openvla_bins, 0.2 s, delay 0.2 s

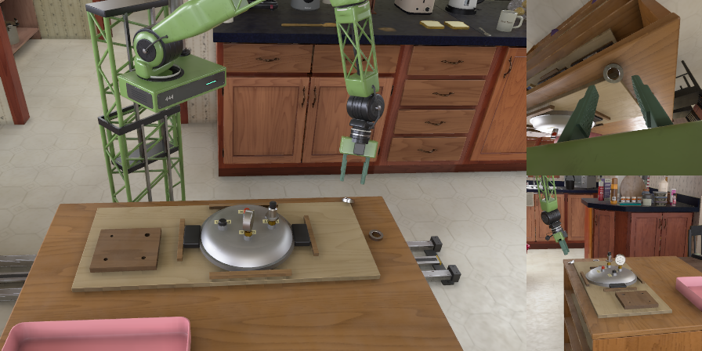R 286 19 1470, -14 97 18, 99 15 -7, 55. Base. Camera 889, 4 -83 -55

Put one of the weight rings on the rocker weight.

127 132 130 127 128 129 134 128 128 128
